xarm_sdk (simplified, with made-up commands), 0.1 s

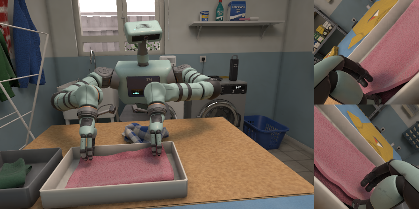R 707 -137 863, 14 2 -99, 99 8 14, 26, tips 13 20 104, 18 59 105, 4 59 105. L 691 65 863, 13 1 -99, -99 -8 -13, 26, tips 12 -20 105, 18 -59 106, 4 -58 105. Base. Camera 1252 73 1161, -97 0 -25, 1 100 -2
right.set_servo_cartesian([706.8, -136.6, 863.1, 171.9, -0.3, 94.9])
right.set_gripper_position(278)
right.move_thumb(13.0, 19.9, 104.2)
right.move_index(17.7, 58.8, 105.2)
right.move_middle(3.5, 58.9, 105.2)
left.set_servo_cartesian([690.7, 65.1, 863.3, -172.3, -0.2, -85.3])
left.set_gripper_position(278)
left.move_thumb(12.4, -19.7, 105.0)
left.move_index(17.9, -58.7, 105.5)
left.move_middle(3.6, -58.5, 105.2)
base.move(0.0, 0.0, 0.0)

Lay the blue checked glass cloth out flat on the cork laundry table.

right.set_servo_cartesian([696.7, -137.5, 875.5, 174.7, -0.5, 95.0])
right.set_gripper_position(283)
right.move_thumb(12.7, 19.5, 104.3)
right.move_index(17.7, 58.7, 105.1)
right.move_middle(3.5, 58.2, 104.5)
left.set_servo_cartesian([680.5, 64.5, 876.1, -174.7, -0.2, -85.3])
left.set_gripper_position(277)
left.move_thumb(12.3, -20.1, 105.0)
left.move_index(18.1, -59.0, 105.7)
left.move_middle(3.6, -58.3, 105.1)
base.move(0.1, -0.1, 0.0)
